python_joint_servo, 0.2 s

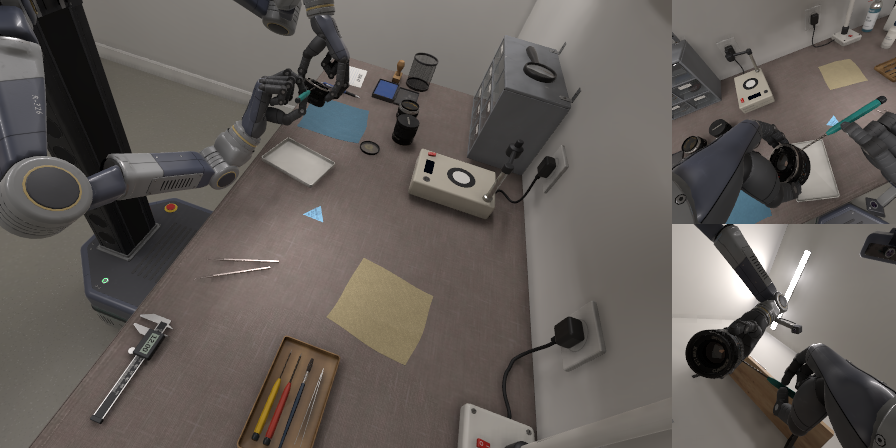R joints 40 56 -119 90 -115 -72 120, 492 12 227, 88 39 27, -41 36 84, 0, tips 18 36 107, 19 54 108, 7 46 63, -10 43 56, -22 42 51. L joints 38 62 -55 105 59 -99 56, 476 109 186, -23 -35 -91, -97 1 24, 55, tips 16 -14 125, 24 -83 125, 6 -84 125, -10 -43 55, -22 -42 51. Torso joints 536. Camera 685 -605 596, -8 65 -75, 94 30 16
right.servo_j([0.693, 0.978, -2.079, 1.563, -1.999, -1.253, 2.089])
right.gripper.move(0.000)
right.move_thumb(0.018, 0.036, 0.107)
right.move_index(0.019, 0.054, 0.108)
right.move_middle(0.007, 0.046, 0.063)
right.move_ring(-0.010, 0.043, 0.056)
right.move_little(-0.022, 0.042, 0.051)
left.servo_j([0.670, 1.090, -0.955, 1.840, 1.038, -1.735, 0.973])
left.gripper.move(0.055)
left.move_thumb(0.016, -0.014, 0.125)
left.move_index(0.024, -0.083, 0.125)
left.move_middle(0.006, -0.084, 0.125)
left.move_ring(-0.010, -0.043, 0.055)
left.move_little(-0.022, -0.042, 0.051)
torso.move(0.536)

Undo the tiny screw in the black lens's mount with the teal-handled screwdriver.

right.servo_j([0.694, 0.977, -2.075, 1.566, -1.998, -1.254, 2.085])
right.gripper.move(0.001)
right.move_thumb(0.018, 0.044, 0.103)
right.move_index(0.021, 0.046, 0.103)
left.servo_j([0.668, 1.093, -0.954, 1.840, 1.040, -1.735, 0.975])
left.gripper.move(0.040)
left.move_thumb(0.020, -0.055, 0.112)
left.move_index(0.022, -0.061, 0.121)
left.move_middle(0.006, -0.062, 0.120)
left.move_ring(-0.010, -0.044, 0.055)
left.move_little(-0.021, -0.042, 0.051)
